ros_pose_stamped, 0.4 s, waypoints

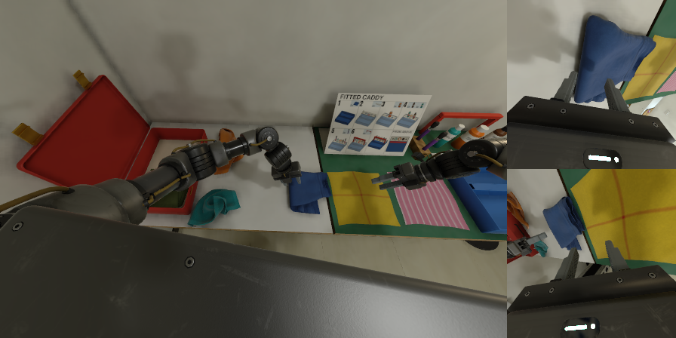R 505 -422 944, 0 57 -82, 0 -82 -57, 50. L 495 -94 871, 4 -41 -91, 11 -91 41, 52. Base. Head 10 58. Camera 118 12 1545, 52 9 -85, 17 -98 0
right_pose: {position: {x: 0.5050, y: -0.4221, z: 0.9438}, orientation: {x: -0.954, y: 0.001, z: 0.001, w: 0.301}}
right_gripper: {position: 0.0502}
left_pose: {position: {x: 0.4948, y: -0.0940, z: 0.8715}, orientation: {x: 0.976, y: 0.059, z: 0.010, w: 0.209}}
left_gripper: {position: 0.0518}
base: {forward: 0.0000, left: 0.0000, turn_left: 0.000}
head: {pan: 0.175, tilt: 1.013}

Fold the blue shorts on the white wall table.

right_pose: {position: {x: 0.5049, y: -0.4225, z: 0.9436}, orientation: {x: -0.953, y: 0.001, z: 0.001, w: 0.301}}
left_pose: {position: {x: 0.4989, y: -0.1043, z: 0.8205}, orientation: {x: 0.988, y: 0.071, z: 0.008, w: 0.140}}
base: {forward: 0.0001, left: 0.0000, turn_left: 0.000}
